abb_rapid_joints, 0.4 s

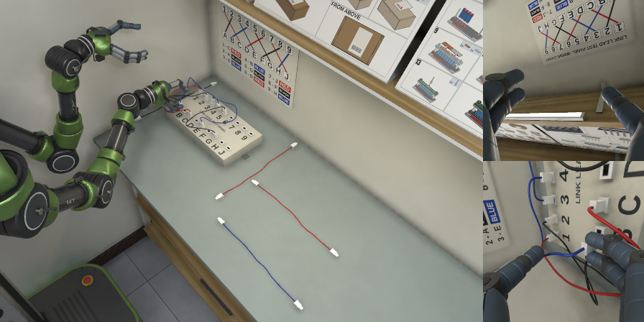R joints -40 37 63 102 38 73, 763 171 120, 77 2 -63, -63 -5 -77, 46, tips 0 -31 145, 12 32 146, -12 32 147. L joints -11 27 141 151 75 72, 625 143 443, 91 -34 -22, 40 84 35, 87, tips 0 53 145, 12 -51 146, -12 -51 147. Torso joints 519. Base. Camera 108 -933 1218, 43 49 -76, 76 -66 0
T_ROB_R: MoveAbsJ [-39.6,37.2,62.8,101.7,37.6,73.1], vmax, fine, tool0;
T_ROB_R: g_MoveTo 45.5;
T_ROB_R: Set_thumb [0.0,-30.6,145.4];
T_ROB_R: Set_index [11.5,32.1,146.4];
T_ROB_R: Set_middle [-11.5,32.0,146.9];
T_ROB_L: MoveAbsJ [-11.3,26.8,140.6,151.5,75.4,71.5], vmax, fine, tool0;
T_ROB_L: g_MoveTo 86.7;
T_ROB_L: Set_thumb [0.0,52.6,145.2];
T_ROB_L: Set_index [11.5,-51.1,146.5];
T_ROB_L: Set_middle [-11.5,-51.3,146.7];
Set_torso [519.4];
Set_base [0.0,0.0,0.0];

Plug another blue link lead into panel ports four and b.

T_ROB_R: MoveAbsJ [-39.6,36.7,63.0,100.4,37.4,74.3], vmax, fine, tool0;
T_ROB_R: g_MoveTo 43.8;
T_ROB_R: Set_thumb [0.0,-30.7,145.3];
T_ROB_R: Set_index [11.5,29.5,146.4];
T_ROB_R: Set_middle [-11.5,31.0,146.9];
T_ROB_L: g_MoveTo 86.2;
T_ROB_L: Set_thumb [0.0,52.9,145.3];
T_ROB_L: Set_index [11.5,-50.8,146.5];
T_ROB_L: Set_middle [-11.5,-50.9,146.8];
Set_base [-0.2,0.0,0.0];
